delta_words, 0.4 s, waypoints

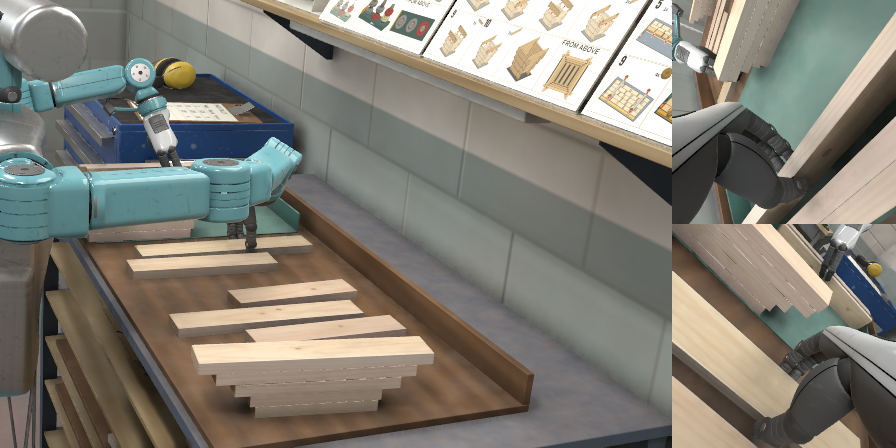R -119 668 1901, 0 100 0, -44 0 90, 56, tips 15 11 124, 21 81 126, 4 81 126. L -307 626 2210, 23 91 34, -47 -20 86, 18, tips 17 -28 125, 21 -61 126, 3 -61 125. Base. Camera 696, 3 31 95, 100 -10 0

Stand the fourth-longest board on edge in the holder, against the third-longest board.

R right 0 close 18t503537492i499477496m500487497 L right 2 up 7 near 4 tipaway 15 ccw 7 tipleft 7 open 42t498521500i500476500m501476500 B500500500
